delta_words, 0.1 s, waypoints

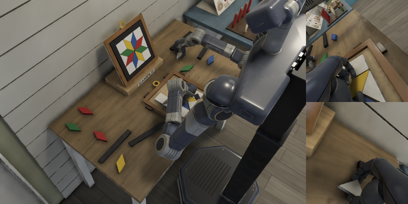R 158 1226 1276, 0 100 0, -58 0 82, 30, tips 15 24 125, 24 69 125, 6 69 125, -10 40 66, -22 38 60. L 191 1221 924, 4 100 -2, -60 1 -80, 22, tips 17 -21 107, 17 -71 108, 6 -45 64, -10 -41 58, -22 -41 52. Base. Camera 1243, 0 80 60, 100 0 0

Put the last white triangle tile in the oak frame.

R right 0 ccw 1 close 16t500499500i500495500m500498500r500500500l501500499 L left 1 up 1 open 7t499505500i499494500m500501504r500500502l500500500 B500500500
